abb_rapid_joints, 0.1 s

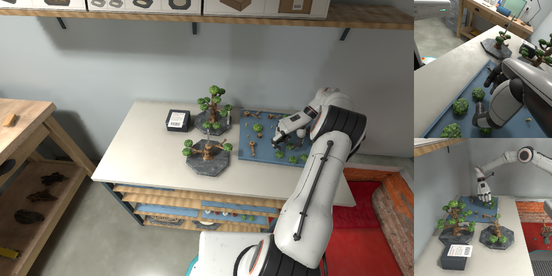R joints 29 60 57 -16 116 -162, 590 -216 52, -24 -2 -97, -8 100 0, 29, tips 23 31 156, 23 102 158, 9 62 105, -14 57 94, -31 55 84. Torso joints 573. Base. Camera 20 157 786, 65 2 -76, 3 -100 0
MoveAbsJ [28.7,60.3,57.0,-15.5,116.3,-162.3], vmax, fine, tool0;
g_MoveTo 29.5;
Set_thumb [23.2,31.2,156.4];
Set_index [22.8,102.1,158.4];
Set_middle [8.9,61.7,105.0];
Set_ring [-13.8,57.2,93.7];
Set_little [-30.6,55.0,84.2];
Set_torso [572.9];
Set_base [0.0,0.0,0.0];

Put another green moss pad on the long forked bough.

MoveAbsJ [28.3,59.6,59.7,-13.8,113.3,-161.2], vmax, fine, tool0;
g_MoveTo 29.2;
Set_thumb [22.9,31.5,156.6];
Set_index [22.6,102.1,158.3];
Set_middle [8.9,62.0,104.5];
Set_ring [-14.6,57.1,93.6];
Set_little [-30.0,55.5,83.5];
